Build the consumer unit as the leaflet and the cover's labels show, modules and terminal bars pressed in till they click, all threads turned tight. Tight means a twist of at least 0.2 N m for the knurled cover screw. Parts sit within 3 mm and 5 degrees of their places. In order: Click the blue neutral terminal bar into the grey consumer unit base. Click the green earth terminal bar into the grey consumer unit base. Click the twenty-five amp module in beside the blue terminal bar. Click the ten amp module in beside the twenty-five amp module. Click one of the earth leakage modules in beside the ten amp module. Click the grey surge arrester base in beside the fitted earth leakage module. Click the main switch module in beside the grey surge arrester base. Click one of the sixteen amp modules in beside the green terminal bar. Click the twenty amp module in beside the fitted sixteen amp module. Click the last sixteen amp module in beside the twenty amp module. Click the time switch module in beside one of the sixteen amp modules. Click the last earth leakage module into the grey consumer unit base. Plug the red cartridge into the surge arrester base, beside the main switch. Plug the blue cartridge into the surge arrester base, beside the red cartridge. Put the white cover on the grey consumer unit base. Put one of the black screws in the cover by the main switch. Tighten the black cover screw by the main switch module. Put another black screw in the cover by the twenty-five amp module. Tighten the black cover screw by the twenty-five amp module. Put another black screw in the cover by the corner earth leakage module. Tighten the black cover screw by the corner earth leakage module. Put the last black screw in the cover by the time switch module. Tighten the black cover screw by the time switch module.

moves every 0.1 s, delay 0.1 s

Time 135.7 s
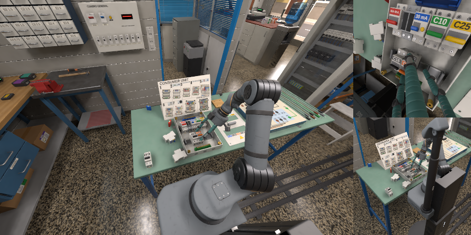C547 R544665366451586484519528594069e574559337

R505487502499501499500
R503482500498503498500
R498476498497507497500
R491471495496511495508
R482471491494515494500
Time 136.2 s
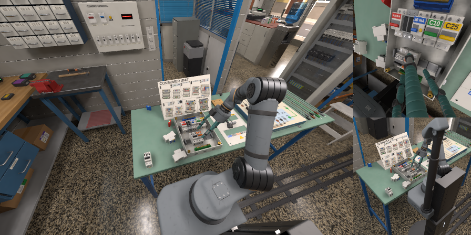C547 R545656366453587486527530592069e572552330

R473475486492520492500
R464480483491524491500
R458486481490527490500
R455492479490529489500
R453497479491530489500
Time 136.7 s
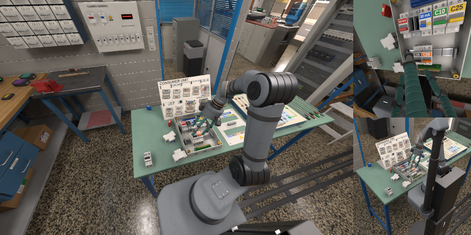C547 R530645359462592489562534571077e562544319

R452499478492531490500
R452500478492531491500
R452500478493531491500
R452500478494531491500
R452500478496532491500
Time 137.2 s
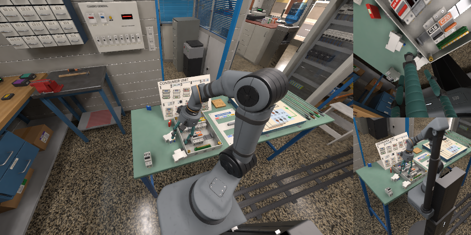C547 R501644346478597494596523516077e546539312

R453501477496532492500
R453503478497532492500
R454507479498532492500e459507508
R457512480499531493500
R463514482499528494500
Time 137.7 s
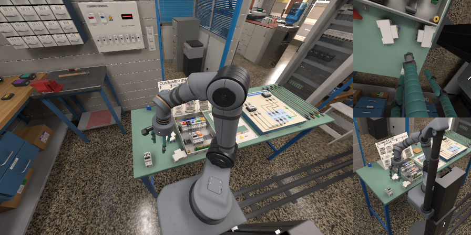C547 R477646335492600498591507460077e525542316

R470515486499523495500
R477515490500518496500
R485512493500512498500
R492508496500507500500
R497504498
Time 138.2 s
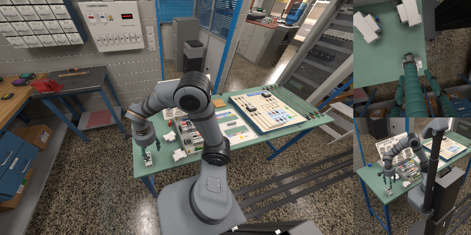C547 R464654329500600499573499431077e510546318

hold
R501500500500500500500
hold
hold
R499504500
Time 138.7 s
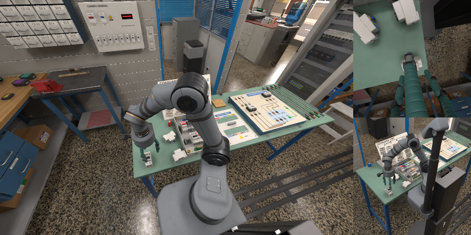C547 R463654329500600499572500430077e509546318

R499508500
R499514501
R499518501501500500500
R499519500
R500517500
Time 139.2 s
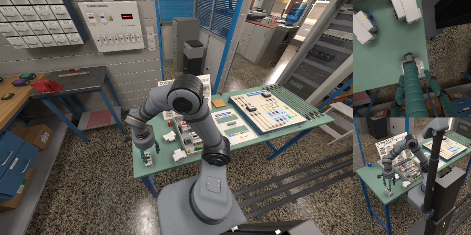C547 R463661329500600500572500430077e505548318

R500512500
R500507500
R500503500
R500501500
hold
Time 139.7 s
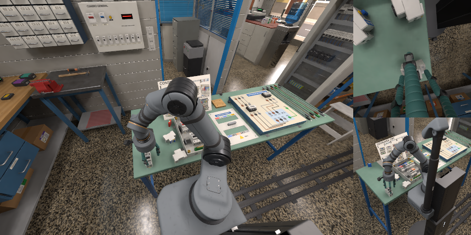C547 R463666329500600500572500430077e503550319

R500500500500500500463
hold
hold
hold
hold
hold
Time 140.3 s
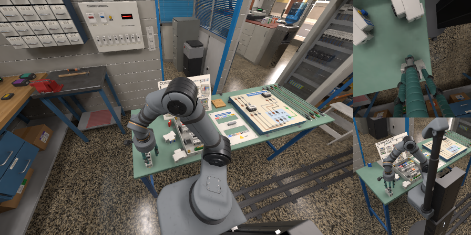C547 R463666329500600500572500430054e503550319

hold
hold
hold
hold
R500498500
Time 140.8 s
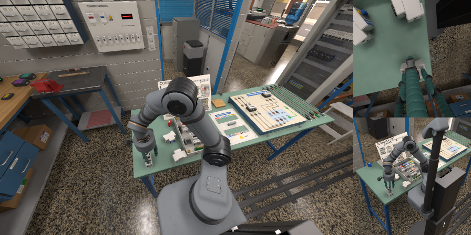C547 R463666329500600500572500430053e503550319

R500494500
R500488500
R500482500
R500481500
R500485500
